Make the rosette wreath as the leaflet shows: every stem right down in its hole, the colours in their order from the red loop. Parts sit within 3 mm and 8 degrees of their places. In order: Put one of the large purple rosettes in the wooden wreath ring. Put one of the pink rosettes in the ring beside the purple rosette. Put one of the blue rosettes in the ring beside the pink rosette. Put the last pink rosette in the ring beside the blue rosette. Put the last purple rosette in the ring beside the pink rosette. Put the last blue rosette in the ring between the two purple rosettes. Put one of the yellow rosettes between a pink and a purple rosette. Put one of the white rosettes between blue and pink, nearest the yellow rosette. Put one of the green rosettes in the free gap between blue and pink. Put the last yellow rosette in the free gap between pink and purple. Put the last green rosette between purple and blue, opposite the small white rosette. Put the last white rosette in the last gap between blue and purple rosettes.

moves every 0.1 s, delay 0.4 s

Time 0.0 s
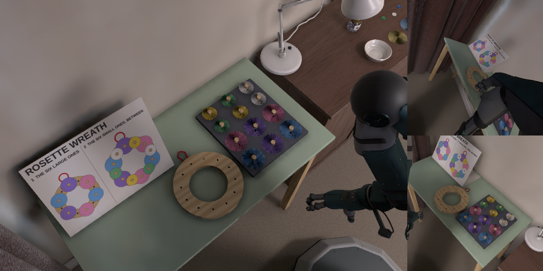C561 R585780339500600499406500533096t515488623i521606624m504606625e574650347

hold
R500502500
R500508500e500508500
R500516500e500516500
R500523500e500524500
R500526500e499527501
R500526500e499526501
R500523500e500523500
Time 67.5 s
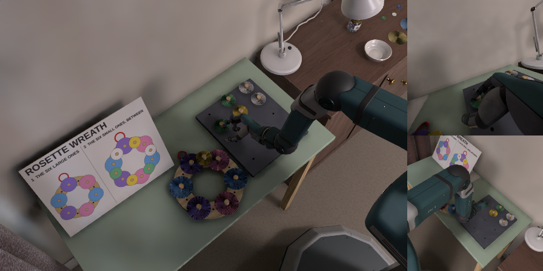C561 R518817428419558497497500600026t515518624i515575625m506543573e577703390

R536500537500509500500
R535501536500509500500
R533502533500508500500
R526504527500507499500
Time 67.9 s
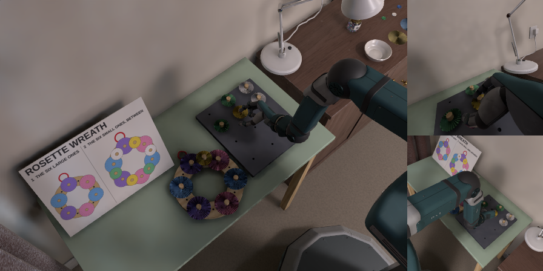C561 R533817444420559508510500599026t515518624i515575625m506543574e585702398

R519505520500505500500
R512505511
R506504505
R503503502
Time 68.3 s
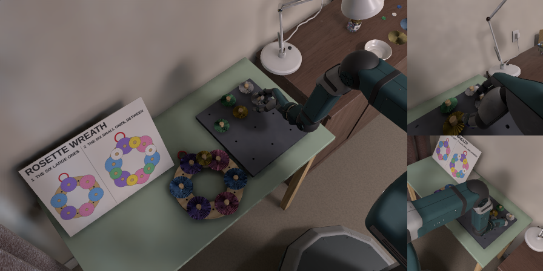C561 R547818459421559518523500597026t515518624i515575625m506543574e594703405

hold
hold
R500499500500500500500
R500500501t500505500i500495500
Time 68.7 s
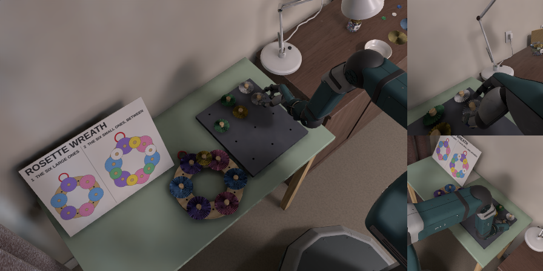C561 R552820464422559522527500596026t515518624i515575625m506543574e598705407

R498503504
R497506507i500495500
R496508509t500504500i500495500
R497510509
R498509507t500503500
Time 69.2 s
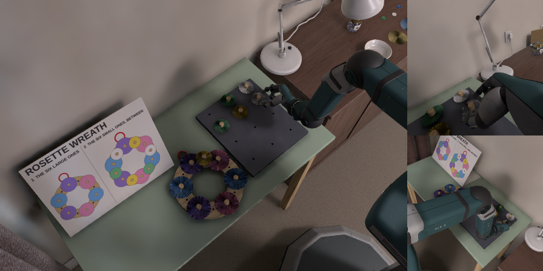C561 R553820465423559522528500596025t515519624i515575625m506543574e598706407

R500507503i500497500
Rt500505499i501493498m500500498
R501501500500500500500t500501500i500497500m499500500
Ri500501500m500500501
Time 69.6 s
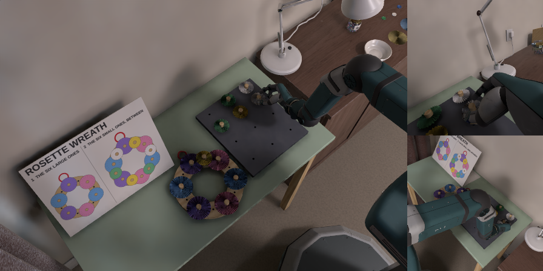C561 R551823468423559522528500596016t515524624i515568626m506543574e598710406

hold
Rt500503500i500496500
R500500500t500504500i500496500
Ri500496500
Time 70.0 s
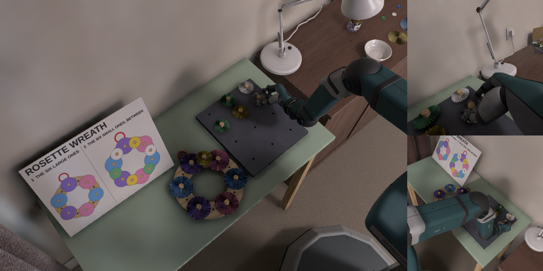C561 R551825469423559522528500596010t515528624i516563625m506543573e599712406

Rt500504500i501495500
hold
Rt500503500i501495500
Rt500502499i500497499m500500499
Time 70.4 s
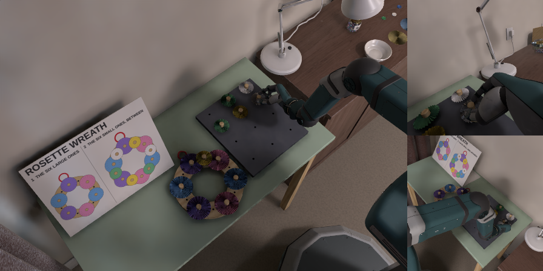C561 R551825469423559523528500596009t515529624i515563625m506543574e599712406

Rt500507498i500493497m500500497
Rt501511497i501490496
Rt501511497m500500497
Rt501512497i502490497m500500497
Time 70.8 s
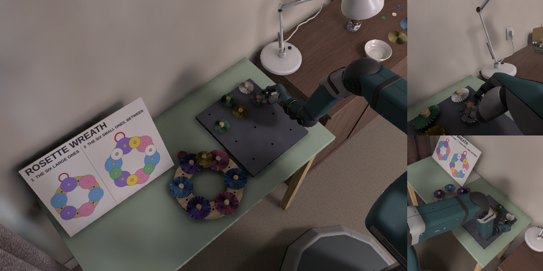C561 R551825469423559522528500596005t516531624i516560626m506543574e599712406

Rm500500497
R500499500m500500497
R500496500m500500497
R500491500
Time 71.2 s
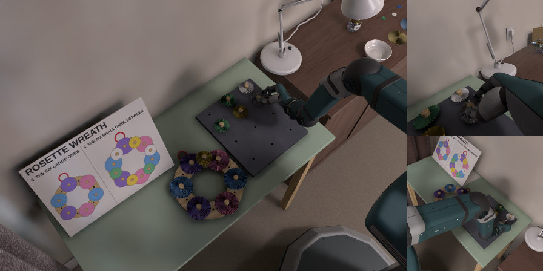C561 R551825469423559522528500596004t515532624i516558625m507543572e599712406

R500485500i501489496m500500497
R500480500
R498478495500499500500m500500497
R494479488500498500500
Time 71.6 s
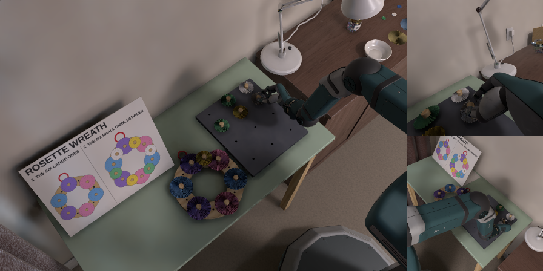C561 R551824469423559522528500596003t516533624i516559625m507544568e599712406

R489483477500496500500
R485488467500494500500m500501498
R480494457500493500500
R477498450500491500500
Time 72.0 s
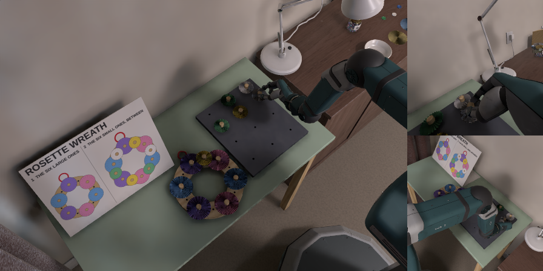C561 R551817468423559522528500596003t516533624i516559625m507544565e598704407

R476501447500490500500
R476500446500490500500
R476500446500490501500
R475500446500489501500
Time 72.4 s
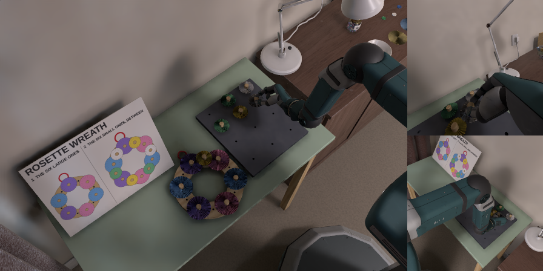C561 R545811455421559517520500598004t516533624i516559625m507545563e593696404

R475501446500489500500
R475502447500488500500
R476506449500489500500
R478510452499489500500
